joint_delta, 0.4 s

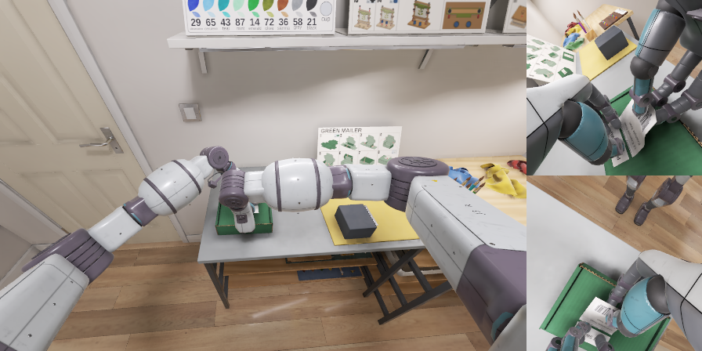R joints 84 26 -94 109 57 -84 -91, 606 17 910, 75 -4 -66, -65 3 -76, 1, tips 21 46 153, 30 67 154, 6 66 154. L joints 63 28 -57 85 82 -71 -51, 683 12 890, 1 0 -100, 2 100 0, 16, tips 22 -40 153, 30 -76 154, 6 -75 154. Torso joints 540. Base. Camera 146 -6 1525, 74 -6 -67, -8 -100 0

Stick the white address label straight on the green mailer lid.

R502500501501501499500525t500492501i500518499m500518500 L495499501494503505490501t498500500i499500500m500499501 T499 B500500500
